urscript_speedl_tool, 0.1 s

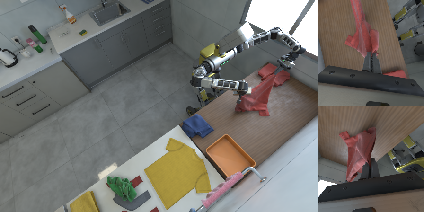R 497 1059 674, 32 90 29, -93 25 25, 3. L 809 1067 865, -42 88 -22, -12 19 97, 3. Base. Camera 1345, -12 86 50, 99 14 0

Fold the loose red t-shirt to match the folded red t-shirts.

speedl(in_tool([0.005, -0.027, -0.061, 0.09, -0.09, 0.66]), a=5) # right
rq_move(243) # right
speedl(in_tool([0.030, -0.028, -0.053, 0.12, 0.17, -0.36]), a=5) # left
rq_move(255) # left
set_base([0.000, 0.000, 0.00])
